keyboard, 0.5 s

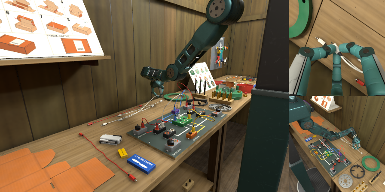R 110 324 1164, 24 94 24, -66 34 -67, 7, tips 0 -11 150, 12 7 151, -10 6 151. Base. Camera 396, -1 27 96, 100 3 0

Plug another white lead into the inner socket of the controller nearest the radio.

> r50 thumb 0 3 -2 index -5 -2 -5 middle 5 -2 -4
